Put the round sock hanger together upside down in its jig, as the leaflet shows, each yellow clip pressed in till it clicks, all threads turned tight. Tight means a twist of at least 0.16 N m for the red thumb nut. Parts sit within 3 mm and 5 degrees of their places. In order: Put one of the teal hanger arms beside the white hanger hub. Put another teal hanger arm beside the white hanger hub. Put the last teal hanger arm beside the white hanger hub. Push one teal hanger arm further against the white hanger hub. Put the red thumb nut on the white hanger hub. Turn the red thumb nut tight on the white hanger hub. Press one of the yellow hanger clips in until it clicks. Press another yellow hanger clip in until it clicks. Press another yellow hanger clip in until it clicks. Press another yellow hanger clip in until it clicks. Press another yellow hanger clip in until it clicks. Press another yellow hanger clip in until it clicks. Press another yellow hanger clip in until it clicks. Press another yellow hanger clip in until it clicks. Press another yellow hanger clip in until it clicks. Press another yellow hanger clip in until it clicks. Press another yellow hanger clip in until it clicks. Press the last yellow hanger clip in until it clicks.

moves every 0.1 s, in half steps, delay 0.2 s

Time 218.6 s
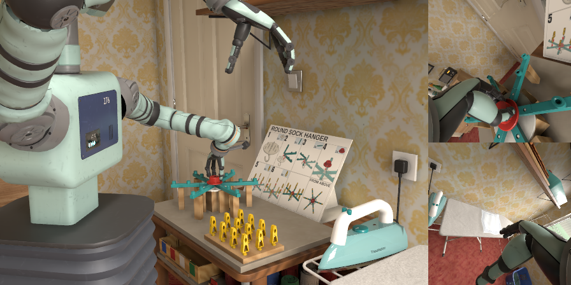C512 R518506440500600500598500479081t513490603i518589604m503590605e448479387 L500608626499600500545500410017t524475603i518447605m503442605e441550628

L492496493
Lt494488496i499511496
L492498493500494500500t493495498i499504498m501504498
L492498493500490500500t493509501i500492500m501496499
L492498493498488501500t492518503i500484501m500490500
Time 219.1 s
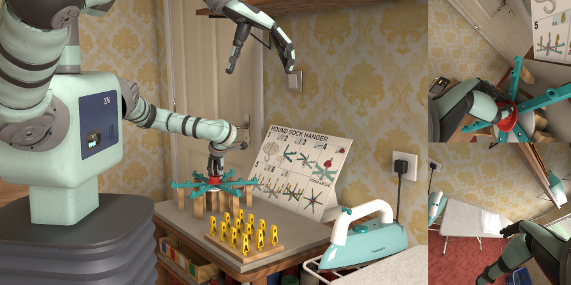C512 R518506440500600500598500479081t513490603i518589604m503590605e448479387 L500608626500600500538500407011t524470602i518449605m503443605e440551628

L492498493497484499500t491519502i500484500m500490500
L493498495499468498500t490519501i500489500
L496496500500448500500t493507500i500496500
L498496501500424500500t497501500
L499496503500406500500t499498500e551466496
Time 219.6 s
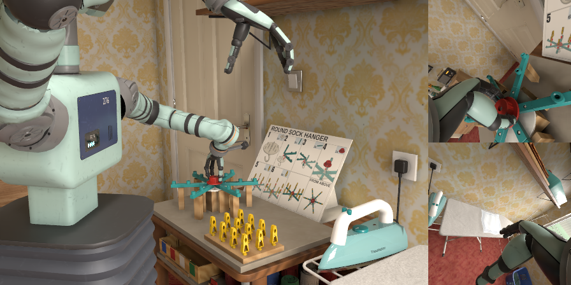C512 R518506439500600500598500479081t513490603i518589604m503590605e448479387 L499608625500600500553500415043t516489605i518433605m503433605e444547629

L497496502498396501500t500498500i500501500
L493494500498394501500
L495494499500394500500t500499500
L494494497502396499500
L494496497500396500500e489494504
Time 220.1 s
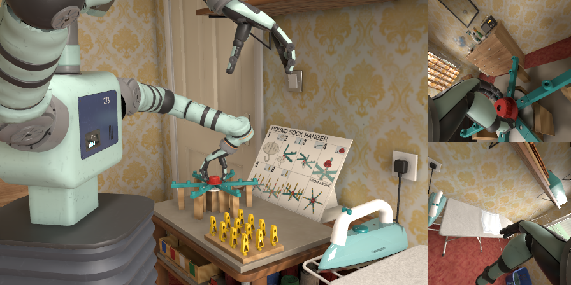C512 R518506439500600500598500479081t513490603i518589604m503590605e448479387 L498608626500600500599500487045t512490604i518432605m504432605e455538628

L496496498499396498500
L496496498499396498500
L496496498499396498500
L497498495499398498500e435502512
L497498495500398500500e413536508
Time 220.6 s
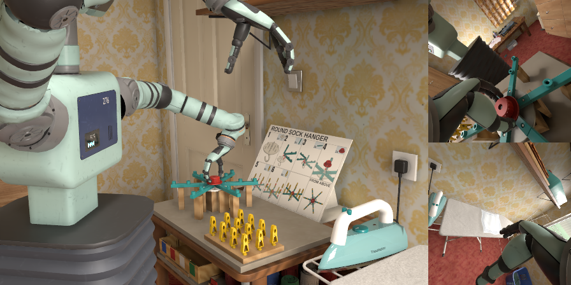C512 R518506439500600500598500479081t513490603i518589604m503590605e448479387 L498608625500600500563500578044t512489604i518432605m504432605e451534630

L495496496500396500500e398540503
L495496499501396497500
L497496499501396497500
L498496497501404497500
L498496497501440497500
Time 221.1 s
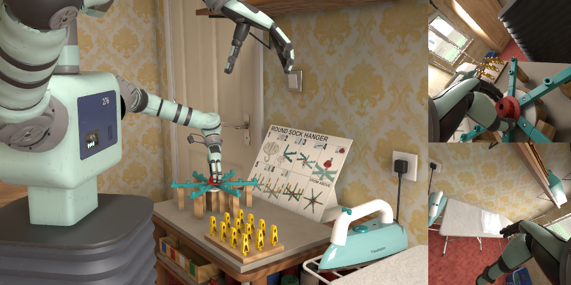C512 R518506439500600500598500479081t513490603i518589604m503590605e448479387 L498608625499600500468500595044t512489604i518432605m504432605e428537632

hold
hold
hold
Lt500497500i500503500m500503500
L498496497500500500500t500495500i500505500m500505500
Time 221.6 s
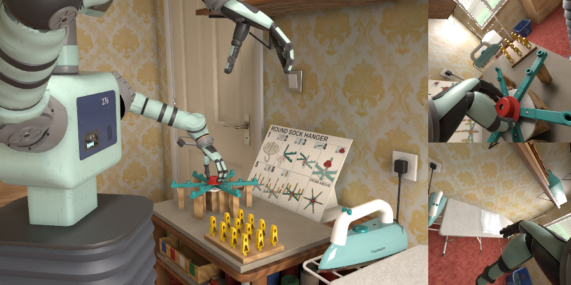C512 R518506439500600500598500479081t513490603i518589604m503590605e448479388 L498608624500600500429500570044t512489604i518432605m504432605e418535631

Lt500495500i500505500
Lt500496500i500505500m500505500
L497496499t500496500i500505500m500505500
Lt500496500i500505500m500505500
Lt500501500i499500500m500505500
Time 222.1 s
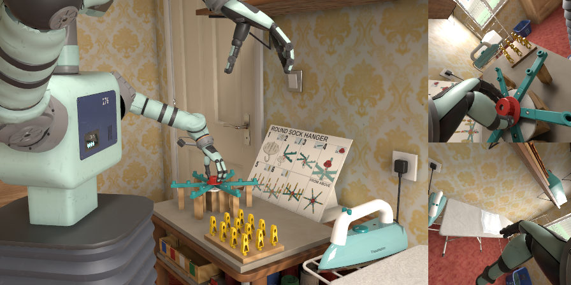C512 R518506439500600500598500479081t513490603i518589604m503590605e448479387 L498608624500600500429500570034t513485604i518438605m504437605e418535631

Lt500499500i500501500m499500500
Lt501491498i500506498m500501499
Lt501483496i500511497m500503498
L497496499500506500500t501485497m501504499
L497498499500534500500t501486497m500505499
L497498499500564500500t500486497i499510498e546516504
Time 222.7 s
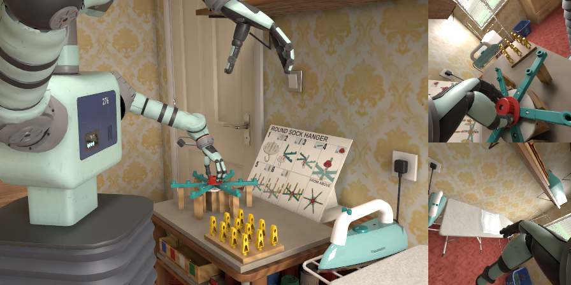C512 R518506439500600500598500479081t513490603i518589604m503590605e448479388 L498608624500600500429500571028t513482604i518441605m503441605e418535631

L497498499500576500500t499485497i499511498
L498498501500574500500t497483496i499512497m501506498
L498498501500546500500t494482495i500514496m501507498
L496498500500516500500t490483495i500515496
Lt487484495
